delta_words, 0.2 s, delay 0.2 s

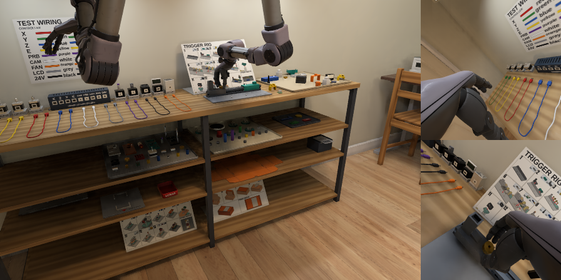R 43 325 1491, 0 100 1, -55 -1 83, 32, tips 15 23 125, 23 70 126, 5 71 125, -11 40 66, -27 38 59. L -537 96 1089, -25 97 -4, 97 25 -6, 96, tips 15 12 123, 26 -105 124, 5 -106 125, -16 -106 122, -40 -102 103. Base. Camera 1236, -2 39 92, 100 5 0

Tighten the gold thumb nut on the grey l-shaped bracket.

R right 0 cw 1 close 5t500504500i500496500m500497500r500500500l500500500 L right 0 B500500500
